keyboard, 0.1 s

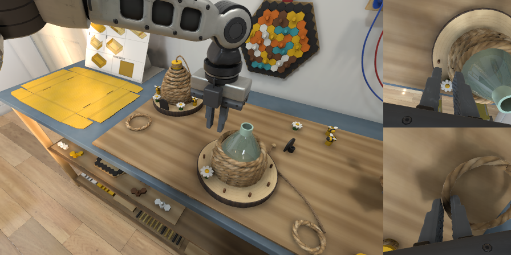R 436 358 188, 0 100 0, 98 0 19, 12. L 56 277 319, 0 100 0, 87 0 -49, 17. Base. Head 10 42. Camera 420, 0 67 74, 100 0 0

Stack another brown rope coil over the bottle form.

R> a24 r14 w5 x5 L> a17 f2 w11
